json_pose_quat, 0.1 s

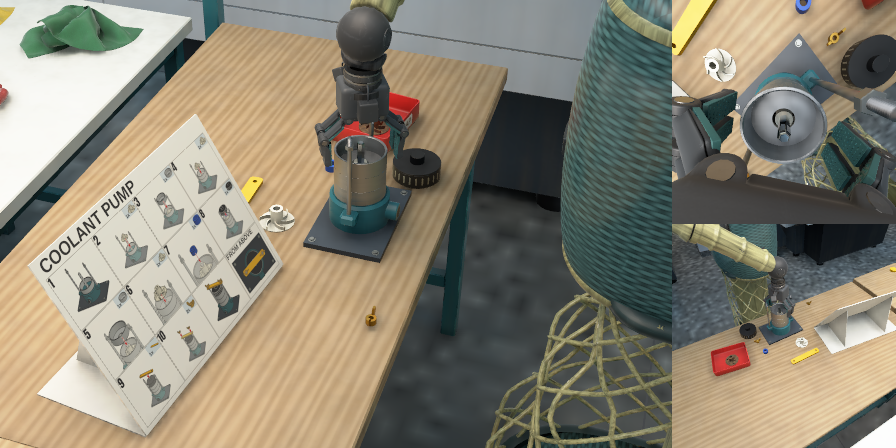R 543 -63 143, 0 -1 -100, -87 -50 0, 112. Camera 122 1357 1131, 25 -75 -61, -95 -31 0
{"arm": {"position": [0.543, -0.063, 0.143], "rotation": [0.002, 0.866, -0.499, 0.003], "gripper": 0.112}}

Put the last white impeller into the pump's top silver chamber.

{"arm": {"position": [0.544, -0.063, 0.178]}}
